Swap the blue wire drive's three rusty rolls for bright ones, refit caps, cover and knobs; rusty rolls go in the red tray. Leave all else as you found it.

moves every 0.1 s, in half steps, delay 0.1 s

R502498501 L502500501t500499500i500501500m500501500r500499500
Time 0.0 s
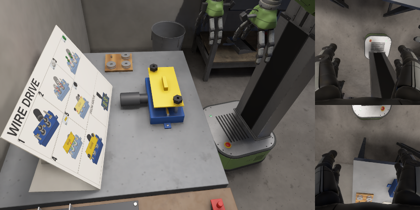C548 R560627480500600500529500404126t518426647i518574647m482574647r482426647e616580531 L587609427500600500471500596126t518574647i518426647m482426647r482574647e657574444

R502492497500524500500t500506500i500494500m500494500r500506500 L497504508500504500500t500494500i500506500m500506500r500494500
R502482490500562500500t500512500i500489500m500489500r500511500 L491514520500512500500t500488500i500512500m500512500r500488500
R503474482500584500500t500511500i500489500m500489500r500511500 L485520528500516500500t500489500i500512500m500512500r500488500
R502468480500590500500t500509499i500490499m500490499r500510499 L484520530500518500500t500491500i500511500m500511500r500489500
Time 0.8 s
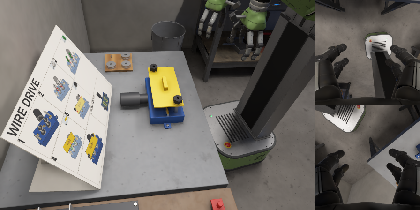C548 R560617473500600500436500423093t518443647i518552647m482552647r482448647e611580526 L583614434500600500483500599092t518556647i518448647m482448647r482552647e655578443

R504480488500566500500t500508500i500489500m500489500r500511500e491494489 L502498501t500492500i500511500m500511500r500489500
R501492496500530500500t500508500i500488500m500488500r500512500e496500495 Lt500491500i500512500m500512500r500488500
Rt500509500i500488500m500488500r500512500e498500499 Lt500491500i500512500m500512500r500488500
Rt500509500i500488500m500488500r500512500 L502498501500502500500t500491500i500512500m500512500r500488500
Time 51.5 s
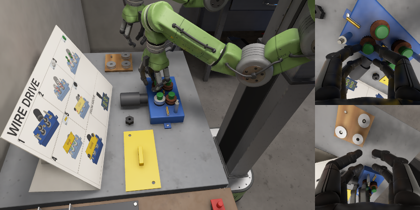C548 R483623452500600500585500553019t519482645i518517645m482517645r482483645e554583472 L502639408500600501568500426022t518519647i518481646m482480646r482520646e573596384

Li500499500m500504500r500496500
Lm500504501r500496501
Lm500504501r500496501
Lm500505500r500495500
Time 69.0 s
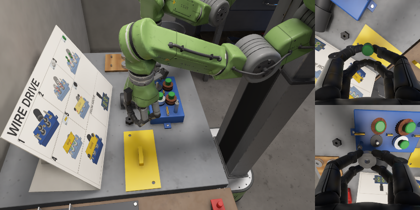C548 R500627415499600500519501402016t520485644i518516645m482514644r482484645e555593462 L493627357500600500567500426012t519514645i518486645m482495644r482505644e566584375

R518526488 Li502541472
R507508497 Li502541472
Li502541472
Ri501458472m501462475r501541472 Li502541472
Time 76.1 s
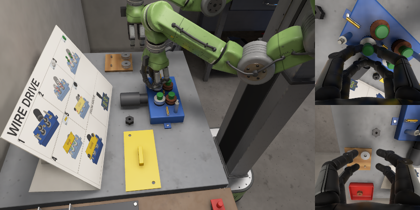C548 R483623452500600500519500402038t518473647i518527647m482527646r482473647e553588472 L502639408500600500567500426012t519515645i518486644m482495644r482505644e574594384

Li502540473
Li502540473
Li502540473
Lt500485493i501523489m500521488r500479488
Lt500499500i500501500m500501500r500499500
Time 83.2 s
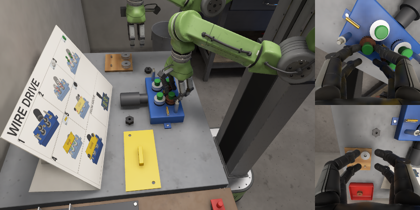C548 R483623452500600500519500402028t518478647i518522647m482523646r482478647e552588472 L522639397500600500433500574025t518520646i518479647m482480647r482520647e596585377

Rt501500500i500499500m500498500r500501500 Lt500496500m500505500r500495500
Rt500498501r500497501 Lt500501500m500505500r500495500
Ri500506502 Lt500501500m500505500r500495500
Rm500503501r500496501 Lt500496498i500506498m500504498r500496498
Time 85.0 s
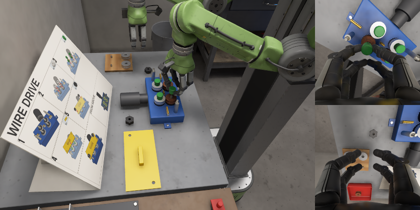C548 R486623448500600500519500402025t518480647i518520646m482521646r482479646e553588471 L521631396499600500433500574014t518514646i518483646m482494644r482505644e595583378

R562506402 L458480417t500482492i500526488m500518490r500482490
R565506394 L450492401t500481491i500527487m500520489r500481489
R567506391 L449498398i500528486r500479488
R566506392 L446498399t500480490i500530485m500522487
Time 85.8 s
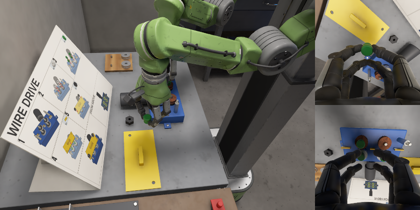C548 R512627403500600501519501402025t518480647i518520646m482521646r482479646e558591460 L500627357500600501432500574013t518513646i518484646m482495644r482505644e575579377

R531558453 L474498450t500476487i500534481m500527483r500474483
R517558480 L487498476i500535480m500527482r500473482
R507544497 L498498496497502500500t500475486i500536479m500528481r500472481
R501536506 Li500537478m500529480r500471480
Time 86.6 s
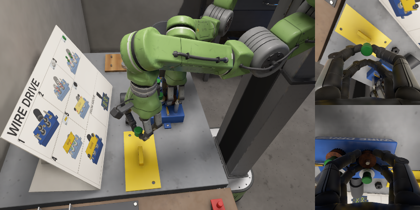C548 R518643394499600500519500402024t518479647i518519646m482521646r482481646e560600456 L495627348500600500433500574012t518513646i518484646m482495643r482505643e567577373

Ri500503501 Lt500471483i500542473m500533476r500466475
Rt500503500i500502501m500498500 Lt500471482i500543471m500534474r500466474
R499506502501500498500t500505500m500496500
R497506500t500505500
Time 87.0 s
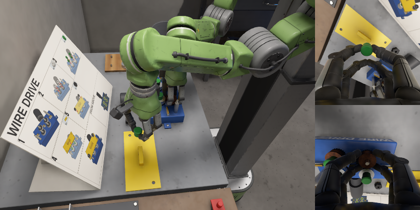C548 R518643394499600500520500402023t518480647i518519646m482520646r482481646e560600456 L495627347500600500433500574012t518512645i518484646m482495643r482505643e567577373

Rt500499500m500499500
Rt500514494i500481493m500482493r500517494
Rt500527486i500464480m500465480r500534482
Rt500536478i500454468m500454468r500545469
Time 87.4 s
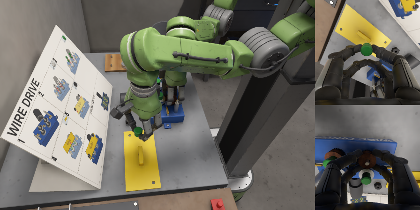C548 R518643394500600500520500402018t519483646i518517646m482517646r482483645e560600456 L495627347500600500433500574012t518512645i518484646m482495643r482505643e567577373

Rt499534479i500456469m500457470r500544470
Rt498532481r500543471
hold
R498498503
R498484503
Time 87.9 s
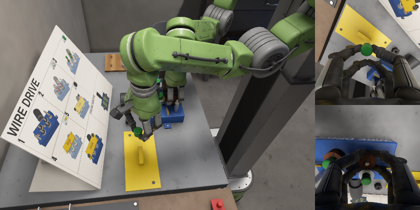C548 R518643394500600500520500402010t521489644i518515645m482515645r482484644e560600456 L495627347500600500433500574012t518512645i518484646m482495643r482505643e567577373

R497466500
R497456500
R497452505499500502500
R483444520499500504500
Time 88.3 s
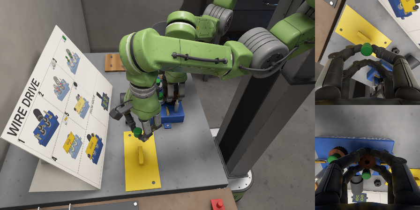C548 R518638394500600500520500402009t522490644i518514644m482515645r482483645e559599455 L495627347500600500433500574012t518512645i518484646m482495643r482505643e567577373

R468440539501500506500t496522487i500464478m500463477r500537478
R448460564501502508500t497521488i500465479m500465479r500536479
R432484587499504512500t496524485i500461475m500461474r500540475
R424496598499504512500t496527483i500458471m500458470r500543471
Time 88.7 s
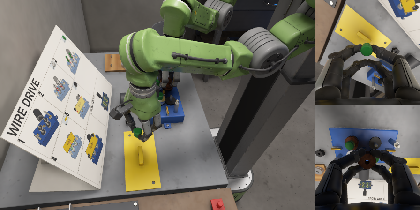C548 R511627402496600500519500402009t522489644i518514645m482515645r482483645e558595458 L495627347500600500433500574012t518512645i518484646m482495643r482505643e567577373

R421498598501504513500
R422500597500504514500
R422498594500504514500
R422498594501504516500
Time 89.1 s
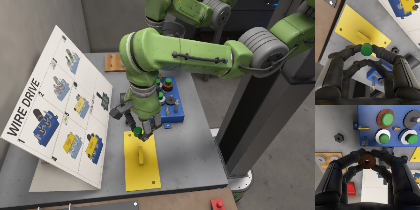C548 R493627423487599498516500401009t522490644i518514644m482515645r482483645e558598466 L495627347500600500433500574012t518512645i518484646m482495643r482505643e567577373

R418500592501504516500
R411502582500502514500
R402506570500502514500
R392510553500504514500
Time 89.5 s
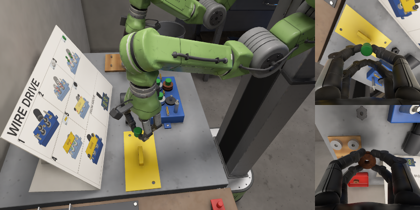C548 R475628442477597498514501401009t522490644i518514644m482515645r482483645e554599469 L495627347500600500433500574012t518512645i518484646m482495643r482505643e567577373

R385514534498504516500
R381516516498504516500
R381516502498504516500
R382518490498504516500
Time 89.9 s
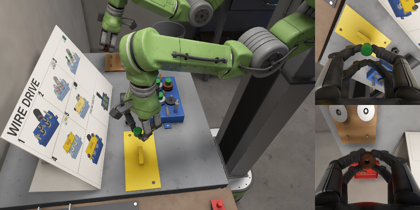C548 R450631450468595498511501401008t522490644i518514644m482515645r482483645e541597469 L495627347500600500433500574012t518512645i518484646m482495643r482505643e567577373

R383520486497504518500
R384518484496502517500
R388518485496502517500
R406514488497504518500
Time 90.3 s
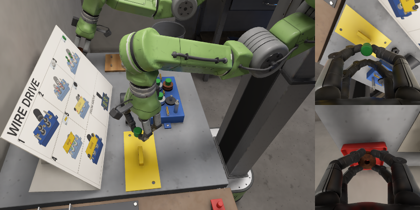C548 R423636448459591497508501400008t522490644i518514644m482515645r482483645e524589466 L495627347500600500433500574012t518512645i518484646m482495643r482505643e567577373

R428510491497504515500
R461502492498502510500
hold
hold
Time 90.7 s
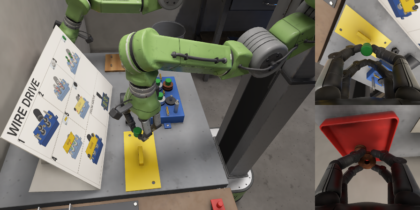C548 R407639446451587497506500400008t522490644i518514644m482515645r482483645e513580464 L495627347500600500433500574012t518512645i518484646m482495643r482505643e567577373

hold
hold
hold
R500498500
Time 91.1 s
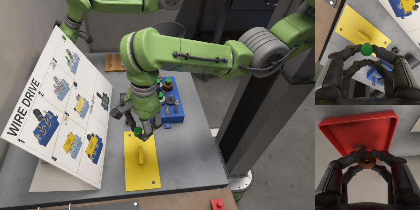C548 R407639445450587497506500400008t522490644i518514644m482515645r482483645e514580464 L495627347500600500433500574012t518512645i518484646m482495643r482505643e567577373

R500498500
hold
hold
R505506503500498500500e499514502
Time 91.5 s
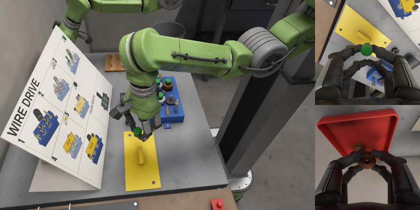C548 R406639445450587497506500400008t522490644i518514644m482515645r482483645e513580464 L495627347500600500433500574012t518512645i518484646m482495643r482505643e567577373

R505514503500496500500e500514503
R505524503
R502528501
R504538501
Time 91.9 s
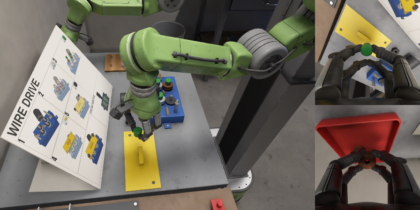C548 R407642446450587496508500400008t522490644i518514644m482515645r482483645e513582464 L495627347500600500433500574012t518512645i518484646m482495643r482505643e567578373

R503532500 Lt500471483i500544470m500535474r500465474
R504524501
R504518501499500502500
hold
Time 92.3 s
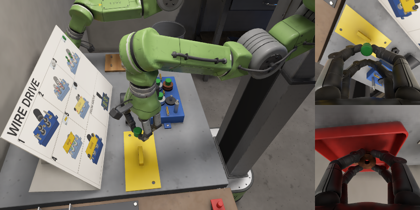C548 R407650445451587496508500400008t522490644i518514644m482515645r482483645e512581464 L495627347500600500433500574012t518512645i518484646m482495643r482505643e567578373

hold
R503498502
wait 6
Rt498524486i500462475m500461475r500540475
R503498502500498500500t498510494i500479489m500478489r500523489
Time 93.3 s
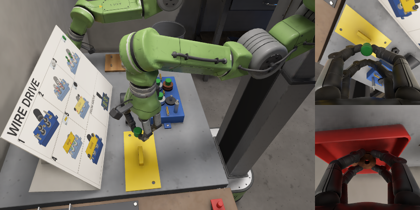C548 R407652446450587496508500400008t522490644i518514644m482515645r482483645e512581464 L495627347500600500433500574012t518512645i518484646m482495643r482505643e567578373

Rt497492502i500502500m500501500r500501500
Rt496485503i500511502m500510502r500492502
Rt496485503i500512502m500512502r500492502
Rt498487502i500512502m500511501r500492501
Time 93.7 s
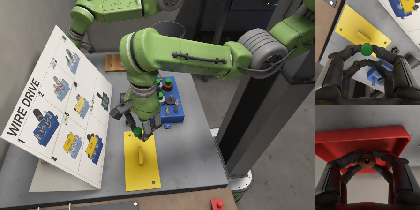C548 R407652446450587496509500400024t519480646i518520646m482520646r482479646e512581464 L495627347500600500433500574012t518512645i518484646m482495643r482505643e567578373

Rt499492501i500505501m500505500r500497500
Rm500501500
Rt500504499i500496499m500494499r500506499
R504496501t500511498i500488497m500486497r500513497
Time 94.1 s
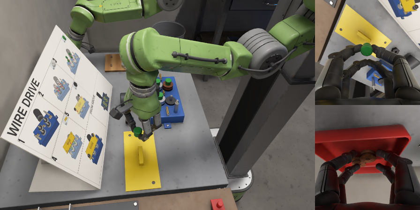C548 R407651446450587496509500400040t518470647i518526646m482527647r482474647e512581464 L495627347500600500433500574012t518512645i518484646m482495643r482505643e567578373

R509482501t501516496i500481494m500481494r500519494
R516464502500502500500t500500501i500503501m500503501r500496501
R530450506
R548440512501500498500
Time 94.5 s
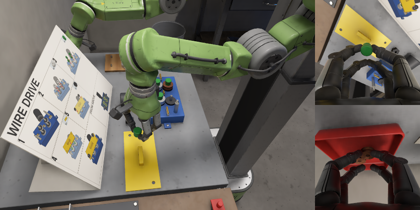C548 R409647446450587496508500400021t518480646i518517644m482517644r482484645e515584465 L495627347500600500433500574012t518512645i518484646m482495643r482505643e567578373

R575448526502498487500
R598466537503498478500
R609484543502498472500m500501500
R613498545503498471500
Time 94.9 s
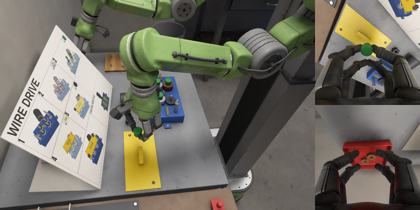C548 R427637452459591497509500400033t518475647i518525646m482524647r482475647e526592468 L495627347500600500433500574012t518512645i518484646m482495643r482505643e567578373

R613502545503498471500
R613504545505498469500
R613508545505498469500
R609514543503498471500
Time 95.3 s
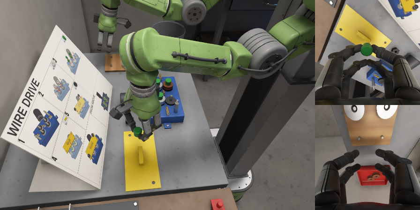C548 R452638461479598498511501401034t518475647i518525646m482525647r482475647e537597472 L495627347500600500433500574012t518512645i518484646m482495643r482505643e567578373

R592518536502498470500
R570520529503498471500
R537514516502498480500
R513506506501500491500
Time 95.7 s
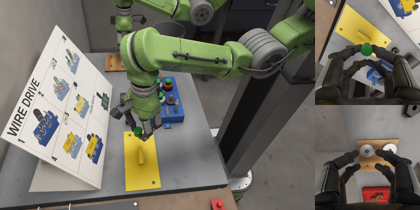C548 R470641468498600500512500401034t518475647i518525646m482525647r482475647e545599475 L495627347500600500433500574012t518512645i518484646m482495643r482505643e567578373

R502500501
hold
hold
R500506500
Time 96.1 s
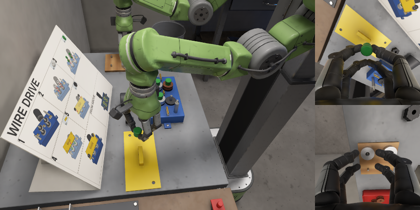C548 R470642469500600500512500401034t518475647i518525646m482525647r482475647e545599475 L495627347500600500433500574012t518512645i518484646m482495643r482505643e567578373

R497516500
R497524500
R500528500
R503528500
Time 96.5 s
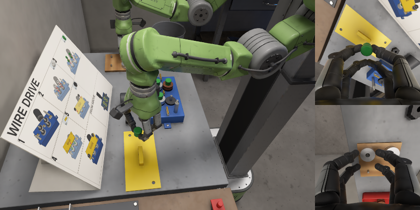C548 R470646468500600500512500401034t518475647i518525646m482525647r482475647e545599475 L495627347500600500433500574012t518512645i518484646m482495643r482505643e567578373

R503528500
R503522502
R503516502
hold
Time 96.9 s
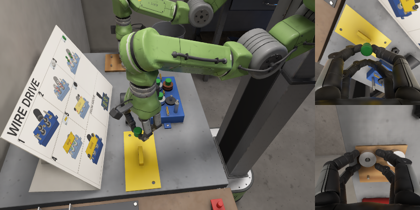C548 R470652469500600500512500401034t518475647i518525646m482525647r482475647e546601475 L495627347500600500433500574012t518512645i518484646m482495643r482505643e567578373

hold
hold
R501500498500498500500t500504500i500498500m500497500r500503500
R501502498t500509500i500492500m500492500r500509500
Rt500506500i500494500m500494500r500506500
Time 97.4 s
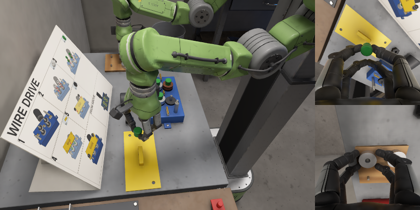C548 R470652468500600500513500401033t518476647i518525646m482524647r482475647e546601475 L495627347500600500433500574012t518512645i518484646m482495643r482505643e567578373

Rt500514495i500480493m500480493r500520493
Rt500526486i500464480m500465480r500535480
Rt500535479i500454469m500457470r500543470
Rt500533480m500461474r500539474
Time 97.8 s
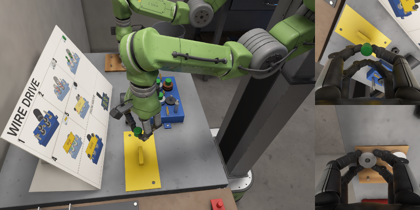C548 R470652468500600500513500401021t519482646i518519646m482515645r482486645e546601475 L495627347500600500433500574012t518512645i518484646m482495643r482505643e567578373

Rm500461474
Rt498530482i500456471
R502496501
R502484501
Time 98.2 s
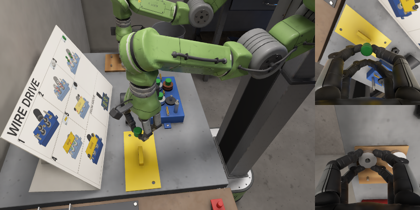C548 R470653468500600500513500401018t520484645i518518645m482513644r482487644e546601475 L495627347500600500433500574012t518512645i518484646m482495643r482505643e567578373

R503470500
R503454495
R508440489
R522426469500498500500
